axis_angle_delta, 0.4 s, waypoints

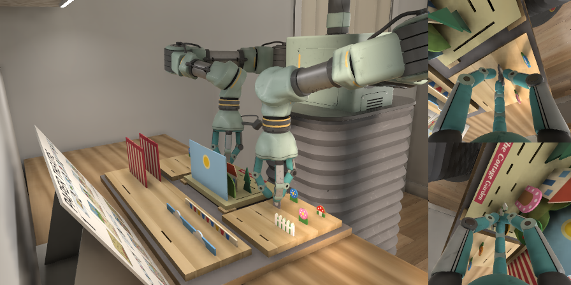R 387 -62 72, 13 6 -99, 99 2 13, 2, tips 0 -10 147, 7 5 146, -6 5 146. L 407 179 69, 0 0 -100, -100 0 0, 15, tips 0 15 147, 14 -8 147, -14 -8 147. Base. Camera 878 736 408, -47 -83 -28, -86 50 -4

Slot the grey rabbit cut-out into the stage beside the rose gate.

right position: 0.1 -0.2 -1.0; rotation: 0.29 -0.95 0.06 7.2; gripper: 0.0; thumb: 0.0 0.6 -0.3; index: -0.6 -0.4 -0.3; middle: 0.6 -0.4 -0.3
left position: 0.0 -0.1 0.0; gripper: 1.6; index: 0.0 0.0 0.0; middle: 0.0 0.0 0.0
base: 0.0 0.0 0.0
